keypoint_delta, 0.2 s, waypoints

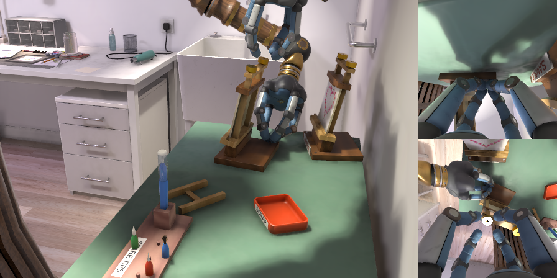R 137 198 1019, -16 99 6, -71 -7 -70, 44, tips 0 -32 179, 32 0 179, 0 32 179, -32 0 178. L 167 430 1030, -30 67 -68, 84 52 14, 4, tips 0 8 175, 10 -4 176, -1 -16 179, -15 -1 178. Camera 1283, 0 39 92, 100 -1 0

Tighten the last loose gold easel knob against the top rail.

R500512502497500497503500503i500500500m499500500r500500500 L499506500503503501495498499t500505503i505504503m502502499r501501499
